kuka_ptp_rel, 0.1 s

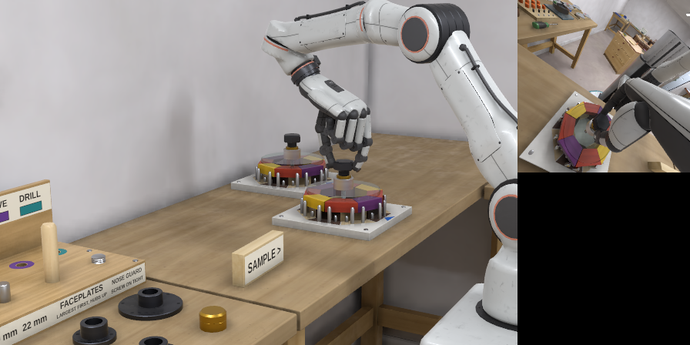R joints 20 33 67 -78 153 94, 523 -246 132, 0 -2 -100, -100 -1 0, 22, tips 18 37 176, 22 96 179, 10 64 89, -14 61 80, -31 59 72. Torso joints 398. Base. Camera -227 1308 503, 52 -83 -22, -85 -53 -1

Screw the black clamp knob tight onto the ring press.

PTP_REL {A1 -0.29, A2 -0.53, A3 0.20, A4 -0.72, A5 -0.01, A6 -1.24}
GRIP(23.6)
SET_index({index_x -0.3, index_y 1.7, index_z 0.3})
